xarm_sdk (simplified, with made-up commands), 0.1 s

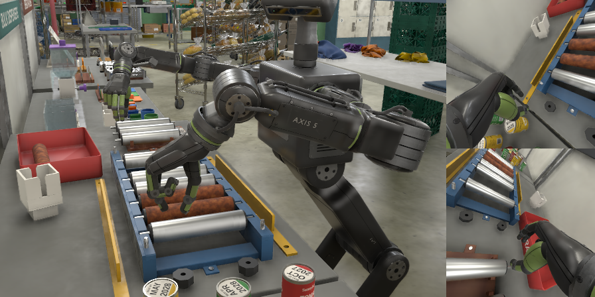R 479 -380 1063, 4 7 -100, 38 92 8, 49, tips 15 15 124, 23 78 125, 7 78 126, -10 40 66, -21 39 60. L 482 442 1115, 0 0 -100, -87 49 -1, 10, tips 15 -29 124, 15 -64 125, 6 -44 74, -10 -41 66, -22 -39 60. Base. Camera 623 1147 1457, -29 -90 -32, -95 31 0
right.set_servo_cartesian([479.1, -379.8, 1062.9, 175.3, 0.6, 157.3])
right.set_gripper_position(431)
right.move_thumb(14.8, 14.5, 124.4)
right.move_index(23.5, 78.0, 125.1)
right.move_middle(6.8, 78.5, 125.6)
right.move_ring(-9.6, 40.1, 65.9)
right.move_little(-21.0, 38.8, 59.8)
left.set_servo_cartesian([482.0, 441.6, 1114.8, -179.7, 0.0, -119.1])
left.set_gripper_position(89)
left.move_thumb(15.4, -29.0, 124.4)
left.move_index(15.4, -64.4, 125.4)
left.move_middle(6.0, -43.8, 74.0)
left.move_ring(-10.0, -40.5, 66.0)
left.move_little(-21.6, -39.0, 59.5)
base.move(0.0, 0.0, 0.0)

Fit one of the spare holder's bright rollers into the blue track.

right.set_servo_cartesian([429.1, -396.0, 1062.0, 175.8, -0.5, 170.3])
right.set_gripper_position(433)
right.move_thumb(14.7, 14.7, 124.4)
right.move_index(23.8, 78.2, 125.0)
right.move_middle(6.3, 78.2, 125.6)
right.move_ring(-9.6, 40.1, 65.0)
right.move_little(-20.7, 38.7, 59.8)
left.set_servo_cartesian([482.0, 441.8, 1114.7, -179.7, -0.1, -119.1])
left.set_gripper_position(87)
left.move_thumb(15.3, -29.1, 124.3)
left.move_index(14.9, -64.6, 125.3)
left.move_middle(6.0, -43.9, 74.2)
left.move_ring(-10.0, -40.7, 65.2)
left.move_little(-21.4, -38.9, 59.6)
base.move(-0.1, -0.2, 0.0)
